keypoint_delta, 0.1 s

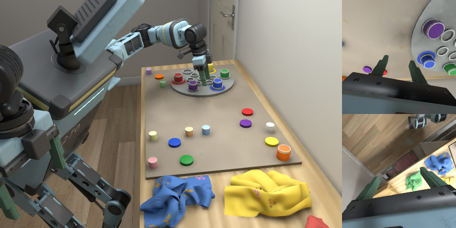R -254 359 366, 0 100 0, 32 0 95, 110. L 122 562 1170, 20 98 -7, 32 0 95, 57. Base. Camera 1484, -3 53 85, 100 6 0

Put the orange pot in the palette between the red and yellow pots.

R500500500 L525505453502499497502497497 B500500500
